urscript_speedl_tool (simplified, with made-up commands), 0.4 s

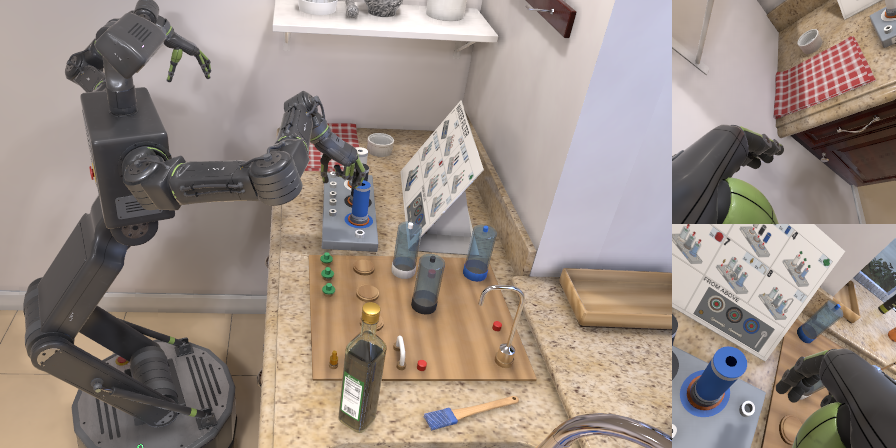R 67 829 1396, 1 100 2, 99 -1 -13, 59, tips 15 10 124, 24 84 126, 6 84 126, -10 40 66, -22 39 59. L -403 771 1868, 1 100 -1, -92 0 -40, 96, tips 15 12 123, 21 -106 124, 4 -106 125, -13 -107 122, -28 -104 102. Base. Camera 1022, 4 57 82, 100 -7 0

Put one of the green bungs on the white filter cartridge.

right: speedl(in_tool([-0.034, -0.002, 0.014, 0.00, 0.00, -0.04]), a=5)
right: rq_move(159)
right: set_thumb([0.000, 0.032, 0.000])
right: set_index([0.000, -0.029, 0.000])
right: set_middle([0.000, -0.031, 0.000])
right: set_ring([0.000, 0.000, 0.000])
right: set_little([0.000, 0.000, 0.000])
left: speedl(in_tool([0.001, -0.003, 0.000, 0.00, 0.00, 0.00]), a=5)
left: rq_move(0)
left: set_thumb([0.000, 0.000, 0.000])
left: set_index([0.000, 0.000, 0.000])
left: set_middle([0.000, 0.000, 0.000])
left: set_ring([0.000, 0.000, 0.000])
left: set_little([0.000, 0.000, 0.000])
set_base([0.000, 0.000, 0.000])
